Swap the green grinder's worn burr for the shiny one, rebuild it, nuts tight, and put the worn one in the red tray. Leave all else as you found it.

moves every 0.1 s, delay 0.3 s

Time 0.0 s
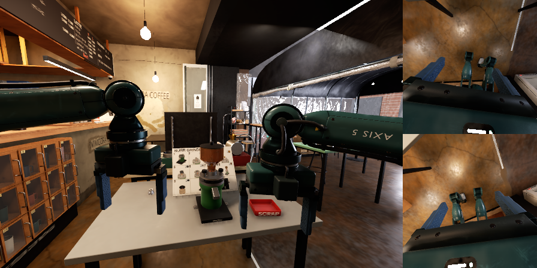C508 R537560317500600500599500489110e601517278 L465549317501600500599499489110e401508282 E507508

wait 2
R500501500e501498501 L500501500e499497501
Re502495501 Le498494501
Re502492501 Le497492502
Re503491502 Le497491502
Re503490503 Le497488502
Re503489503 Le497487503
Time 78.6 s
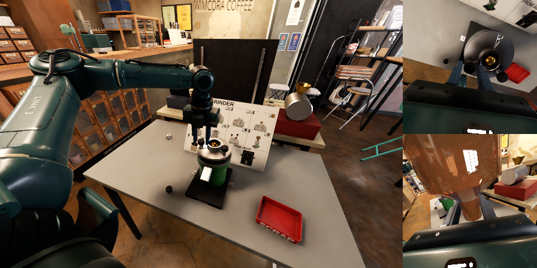C535 R627566310439500579579500561042e632546199 L500580352500600500593500464034e429520328 E529535

L500499500500554500500
L500500500500555500500e499504501
L499500500500555500500
L500500500500555500500
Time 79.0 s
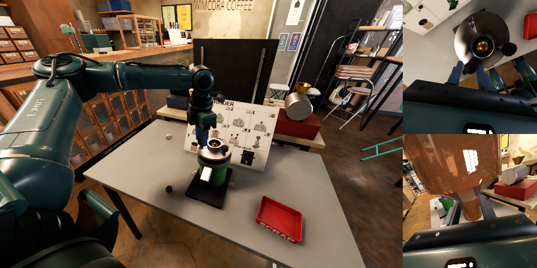C535 R627566310439500579579500561042e632546199 L500580352500600500536500407034e429522329 E529535

L500500500500554500500e500504501
L500500500500554500500
L500500500500555500500
L500500500500555500500e500503501
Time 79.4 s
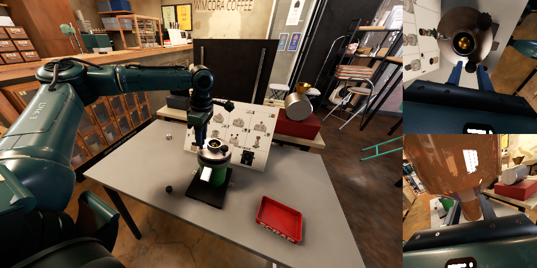C535 R627566310439500579579500561042e632546199 L500580352500600500455500411034e428525330 E529535

L500500500500554500500
L500500500500554500500
L499500500500555500500e499503500
L500500500500555500500
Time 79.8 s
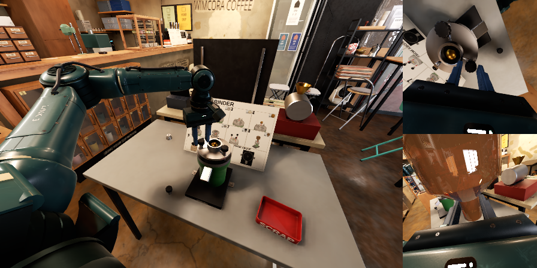C535 R627566310439500579579500561042e632546199 L500580352500600500404500473034e428526330 E529535

L500500500500550500481
L500500500
L500500500500497500500
L499499500501471500500e500495499
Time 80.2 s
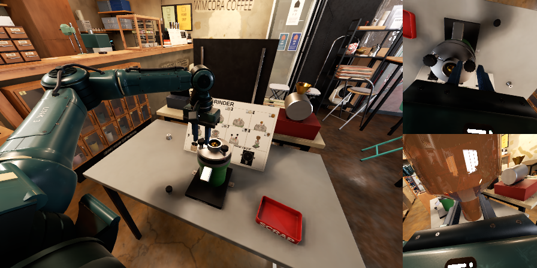C535 R627566310439500579579500561042e632546199 L500580352500600500415500553034e428528330 E529535

L499499500501454500500
L499499500500447500500e501494499
L500499500500446500500
L500498500500447500500
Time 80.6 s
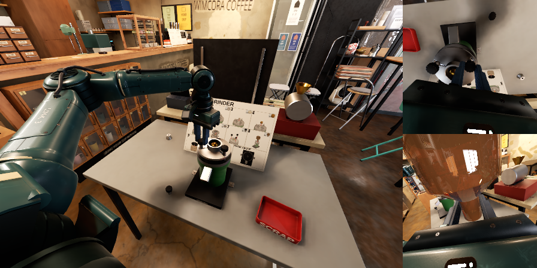C535 R627566310439500579579500561042e632546199 L500580352500600500417500557024e428528330 E529535

L501498500500447500500e501494499
L501498500500446500500
L501498500500446500500
L502498500501447500500e502495499
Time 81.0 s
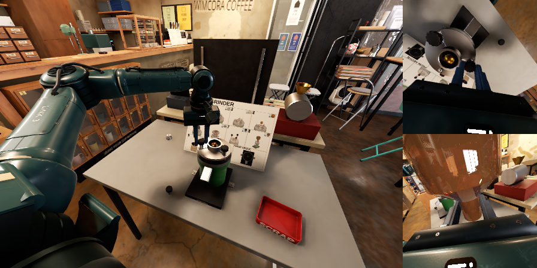C535 R627566310439500579579500561042e632546199 L500580352500600500402500479024e428527330 E529535

L502498500501447500500
L502498501501447499500e502492498
L503497501501446499500
L503497501501446499500
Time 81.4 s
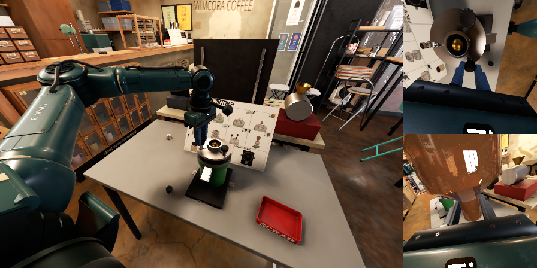C535 R627566310439500579579500561042e632546199 L499580351499600500448500415024e428525330 E529535

L503497502501447499500e501494499
L503497502501447499500
L503497503502446499500e501492498
L502497503502446499500
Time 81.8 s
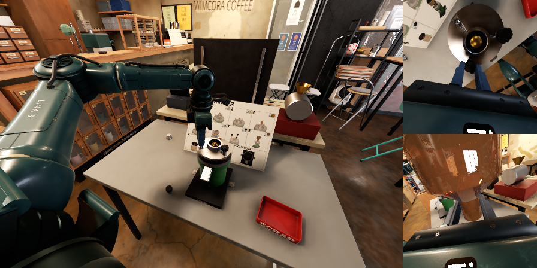C535 R627566310439500579579500561042e632546199 L499580351499600499527499404024e429522329 E529535

L502497503502446500500
L502496504502446500500e502491497
L501496504502447500500e502488496
L501496504502447500500
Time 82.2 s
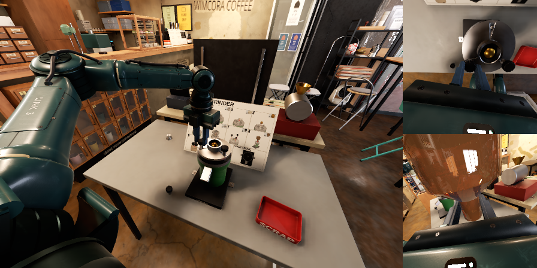C535 R627566310439500579579500561042e632546199 L499580351500600498588500453024e429520329 E529535

L500496504502446501500
L500496504502446501500
L500498502502446501500e502491497
L500499502502446500500
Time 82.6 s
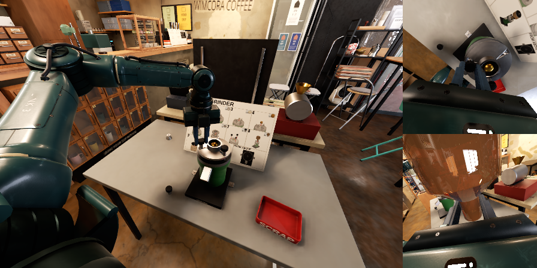C535 R627566310439500579579500561042e631546199 L500580351500600498595500532024e429517328 E529535

L500499502501450500500e502490496
L499500501501470500500
L500500501501490500500
hold
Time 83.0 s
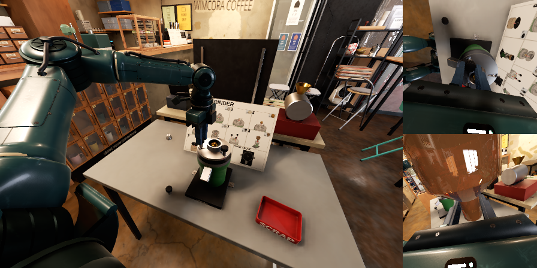C535 R627566310439500579579500561042e631546199 L500579351500600499541501591024e430514327 E529535

hold
L498492501501502501500
L494485501501506501500
L483487500500517500500
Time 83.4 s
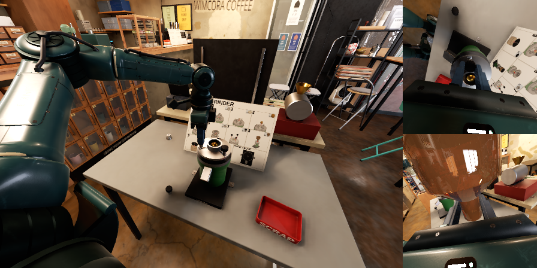C535 R627566310439500579579500561042e632546199 L500578351501600499515501599024e431512326 E529535

L472493500499528500500
L463497500499537500500
L459500500500543501500e464515488
L461504500500544501500e467515487
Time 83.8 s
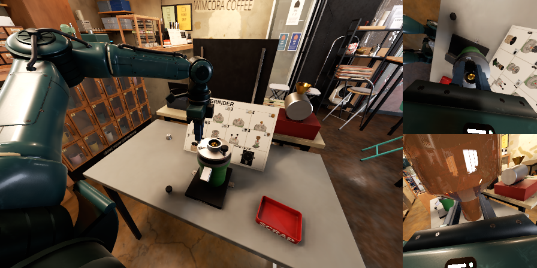C535 R627566310439500579579500561042e631546199 L496574352500600500527500596024e427512325 E529535

L465508500500544501500e471518488
L471515500499545501500e476519490
L477521500499545501500e483518493
L484528500500545501500e487517495
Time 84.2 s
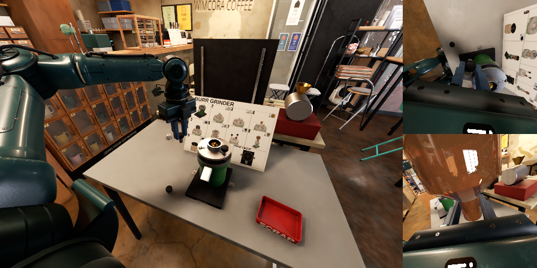C535 R627566310439500579579500561042e632546199 L480574351500600500578500563024e412519320 E529535

L489533499500545500500e491516497
L494538499500545500500e495518500
L497541500500544500500
L499542500500544500500
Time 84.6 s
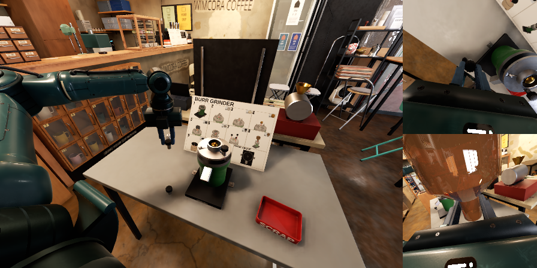C535 R627566310439500579579500561042e632546199 L469583351500600500600500500024e404527316 E529535

L499541500500544500500
L498538499500538500500
L499533499500529500500
L500527500500519500500
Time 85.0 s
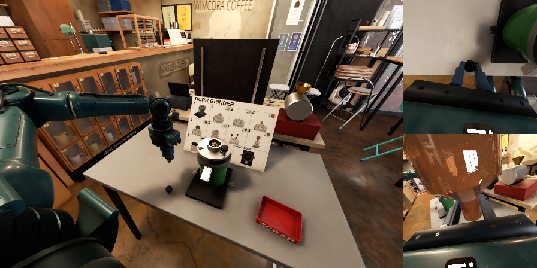C535 R627566310439500579579500561042e632546199 L468601351500600500578500437024e402534317 E529535

L500522500500510500500
L500519500500504499500
L500519500
L499517499
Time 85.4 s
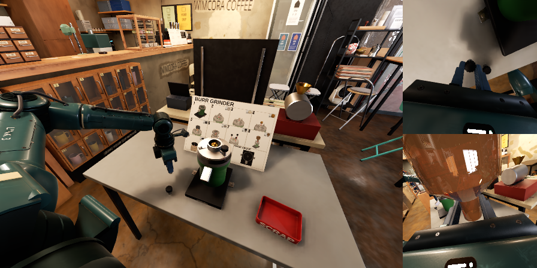C535 R627566310439500579579500561042e632546199 L467617351499600500542500409024e404538319 E529535

L500514499500500500500
L500507500
L500502500500500500515
hold
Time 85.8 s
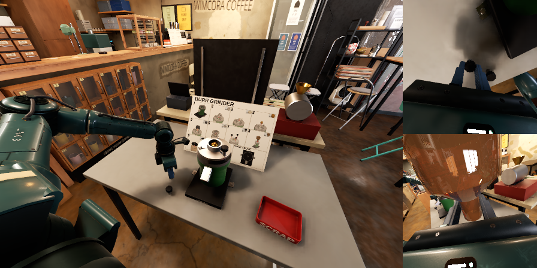C535 R627566310439500579579500561042e632546199 L467625351500600500539500408024e406540320 E529535

hold
hold
hold
hold
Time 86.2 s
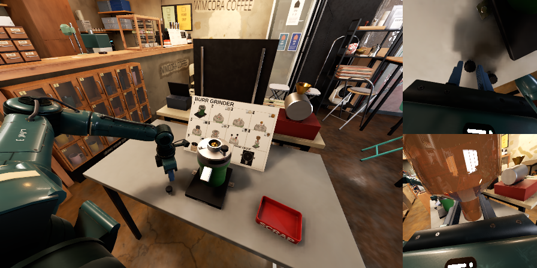C535 R627566310439500579579500561042e632546199 L467627351500600500539500408036e406541320 E529535

L500491500
L500482500
L499476500500502500500
L499471501500506500500
L501465500500516501500
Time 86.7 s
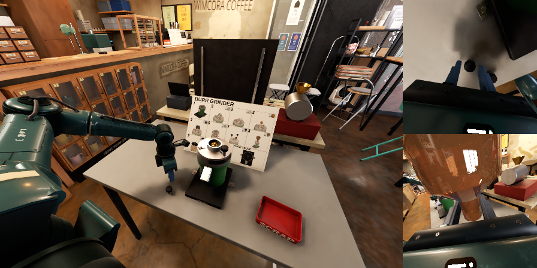C535 R627566310439500579579500561042e632546199 L467625351500600500539500408039e406540320 E529535

L501461500500526501500
L501457500500535500500
L502455500499541500500
L503455500499544501500e501486499
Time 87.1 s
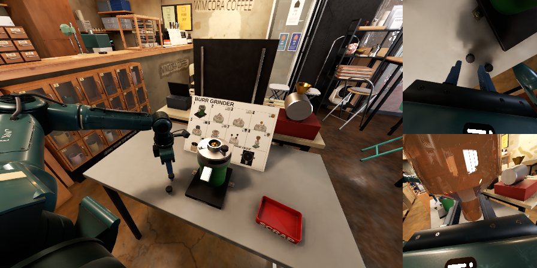C535 R627566310439500579579500561042e632546199 L467612351500600500527500404039e403538318 E529535

L505457500500544501500
L510462499500544501500
L516468498500544501500
L522474497500544500500
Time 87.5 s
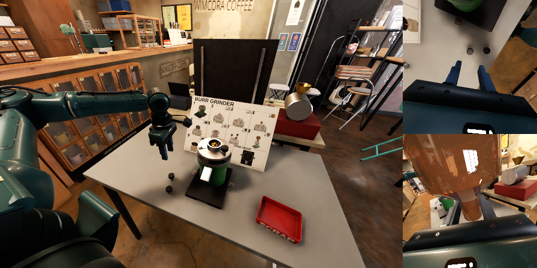C535 R627566310439500579579500561042e632546199 L468593351500600500468500405039e402534316 E529535

L527480496499544500500e520485511
L533486495499545500500
L539491495500545500500
L543497493500544500500
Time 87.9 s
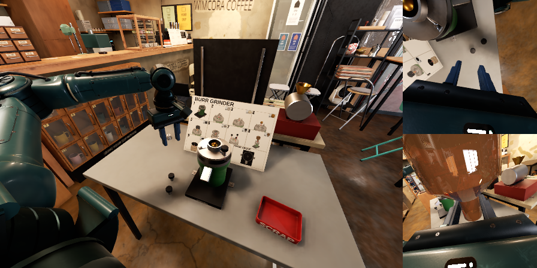C535 R627566310439500579579500561042e632546199 L475578350500600501416500446039e407529319 E529535

L545500493500544500500e537491515
L546500493500544500500
L547500492500544499500
L544501493499541499500
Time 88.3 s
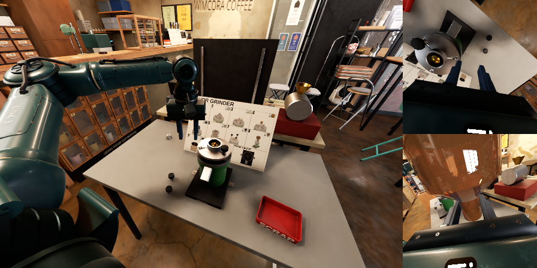C535 R627566310439500579579500561042e632546199 L491573348500600500401500511039e420524326 E529535

L539502494500537500500e536499507
L527508495500527500500e525501504
L516514497500515499500e514505503
L507516499500507499500
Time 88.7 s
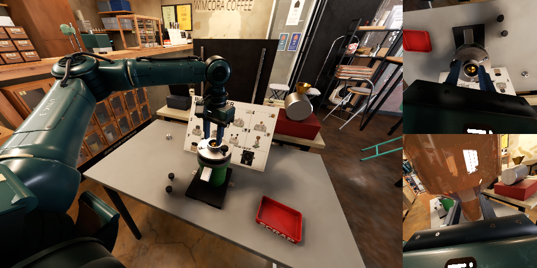C535 R627566310439500579579500561042e632546199 L512574345500600500428500570039e438522332 E529535

L501514500
L500508500
L500503500500499500476
hold
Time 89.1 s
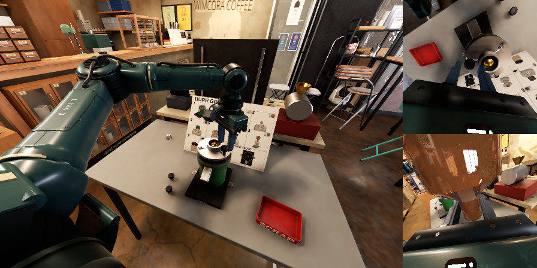C535 R627566310439500579579500561042e632546199 L520579344500600500451500587039e446524333 E529535

hold
hold
hold
hold
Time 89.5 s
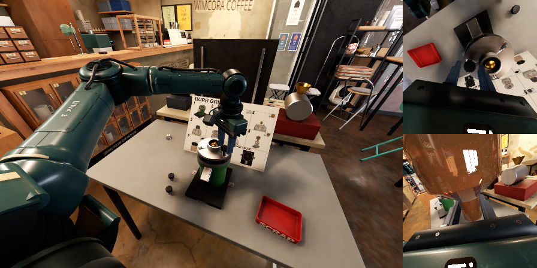C535 R627566310439500579579500561042e631546199 L520581344500600500451500587039e446525334 E529535

hold
hold
hold
hold
L499499500500477500500
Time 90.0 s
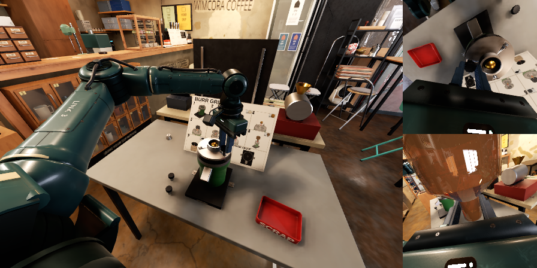C535 R627566310439500579579500561042e631546199 L520581344500600500451500587024e446525334 E529535

L499499500500454500500e499494498
L499499500500446500500
L499499500500446500500e500493498
L500499500500446500500
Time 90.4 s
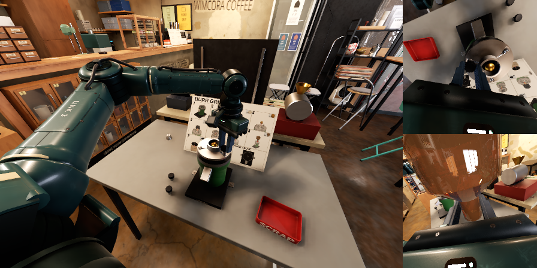C535 R627566310439500579579500561042e631546199 L520581344500600500431500573024e446525333 E529535

L500499499500446500500e501492498
L500500499500445500500
L501500499500445500500e502493498
L501500499500446500500
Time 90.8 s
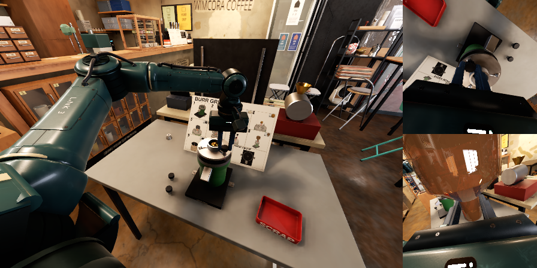C535 R627566310439500579579500561042e632546199 L520581344500600500400500499024e446522333 E529535

L501500500500446500500e503491497
L502500500500445500500
L502500500500445500500e503491497
L502500500500446500500
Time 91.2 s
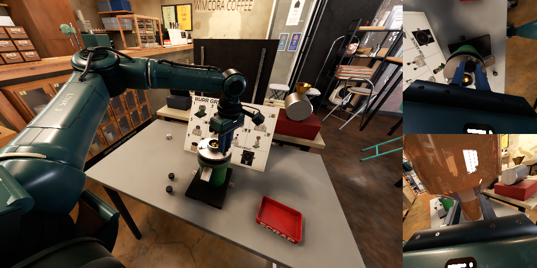C535 R627566310439500579579500561042e632546199 L520581344500600500434500425024e446519332 E529535

L502500500500446499500e503491496
L502500501501445499500
L502500501501445500500e504490496
L502500502501446500500
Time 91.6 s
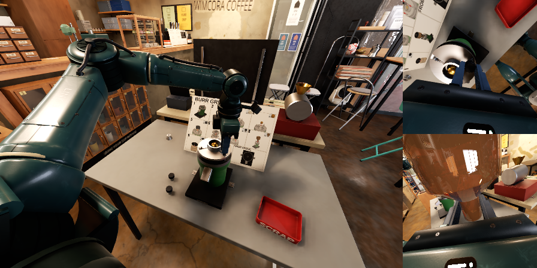C535 R627566310439500579579500561042e632546199 L519581344499600500510500401024e447515331 E529535

L502500502501446500500e504489495
L502500502501445500500
L501500502502445500500
L501500503502446501500e502496498
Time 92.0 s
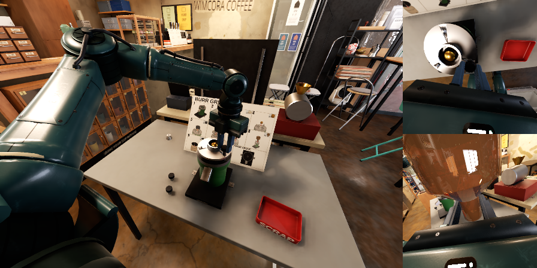C535 R627566310439500579579500561042e632546199 L520581343500600499580500441024e448511329 E529535

L501500503501446501500
L500500503501445500500e501501501
L500500503501445500500
L499501502501445501500
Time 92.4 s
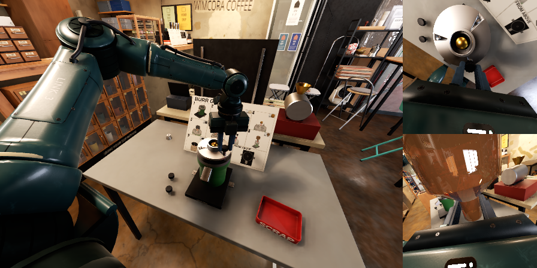C535 R627566310439500579579500561042e632546199 L520580343500600499598500519024e449507327 E529535

L499501502501449501500e505489494
L499501502501469501500
L499501502500489500500
L498501501500498500500
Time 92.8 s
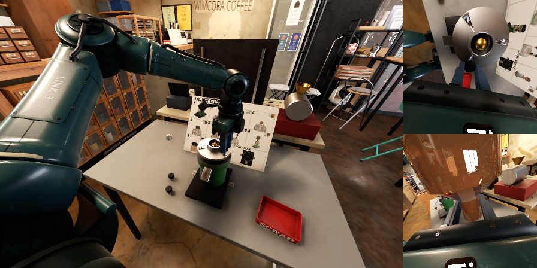C535 R627566310439500579579500561042e631546199 L520581343500600500552500585024e450506327 E529535

hold
L500500500500500500500
hold
hold
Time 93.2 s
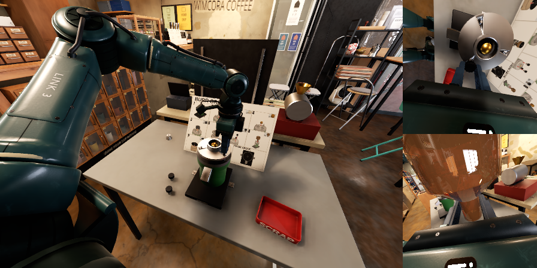C535 R627566310439500579579500561042e631546199 L520580343501600499535500594024e451504326 E529535

hold
L499500501500523501510
L498500501501546501500
L499500502500553500500e495510505
L500501500499553500500
L500500500500553500500
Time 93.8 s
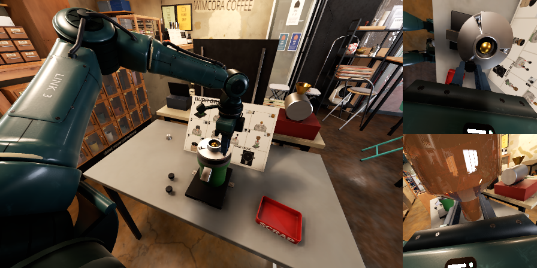C535 R627566310439500579579500561042e632546199 L520580343500600500547500588024e451505326 E529535

L499500500500554500500e496509504
L500500500500554500500
L500500500500553500500
L500500500499553500500e497507503
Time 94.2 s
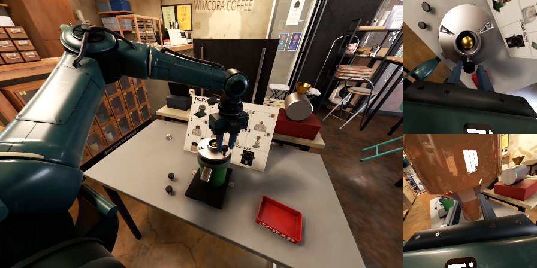C535 R627566310439500579579500561042e631546199 L520580344500600500596500526034e449511329 E529535

L500500500499553500500
L500500500500553500500
L500500500500553500500e498508503
L500500500500553500500
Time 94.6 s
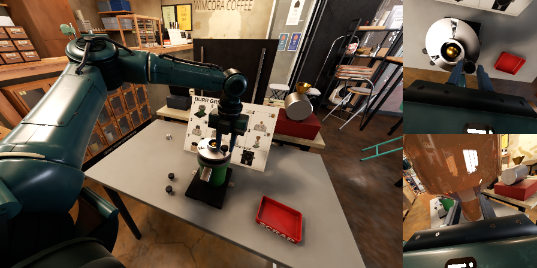C535 R627566310439500579579500561042e632546199 L520581344500600500585500448034e447514330 E529535

L500500500500553500500
L500500500500553500500e499506502
L500500500500553500500
L500500500500553500500
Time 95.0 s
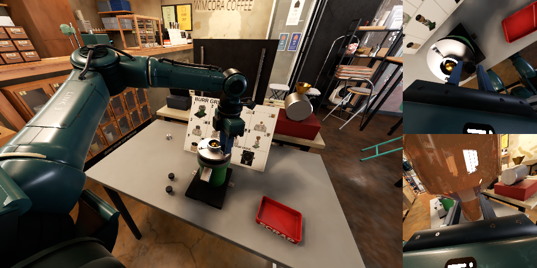C535 R627566310439500579579500561042e632546199 L520581344500600500521500402034e447518332 E529535

L500500500500553500500e499505501
L500500500500553500500
L500500499500554500500
L500500500500553500500e498504501
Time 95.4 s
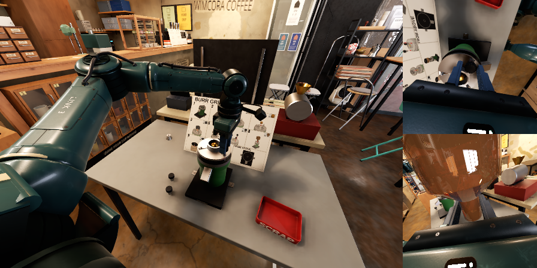C535 R627566310439500579579500561042e632546199 L520581344500600500443500418034e446522333 E529535

L500500500500553500500
L500500500500553500500
L500500500500553500500e499504501
L500499500500553500500
